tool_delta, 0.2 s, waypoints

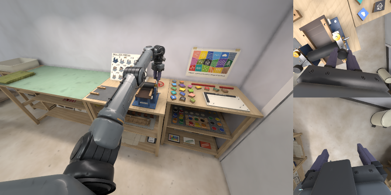R 298 341 -384, 0 100 0, 12 0 -99, 94. L 86 365 765, 0 100 0, 67 0 -74, 30. Base. Head 83 36. Camera 601, 0 59 80, 100 0 0

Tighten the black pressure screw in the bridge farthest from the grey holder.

R500500500 L502500499500500551492 B500501500 E500500
